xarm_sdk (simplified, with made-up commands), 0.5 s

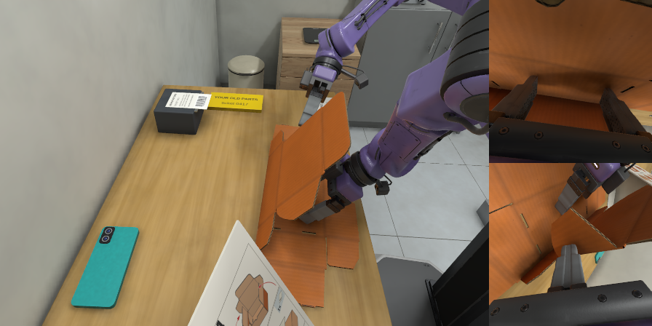R 471 -91 117, 25 74 -62, -1 64 77, 0. L 450 59 21, 66 1 -75, -1 100 0, 93. Base. Camera 514 540 566, 12 -72 -69, -99 -16 0
right.set_servo_cartesian([470.5, -90.5, 116.9, 129.1, 9.7, 169.3])
right.set_gripper_position(0)
left.set_servo_cartesian([450.4, 59.4, 20.8, 180.0, 41.1, -179.5])
left.set_gripper_position(844)
base.move(0.0, 0.0, 0.0)

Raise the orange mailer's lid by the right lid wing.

right.set_servo_cartesian([576.0, -98.8, 147.3, 129.2, 9.6, 169.0])
left.set_servo_cartesian([450.6, 59.8, 12.0, 179.9, 40.0, -180.2])
left.set_gripper_position(850)
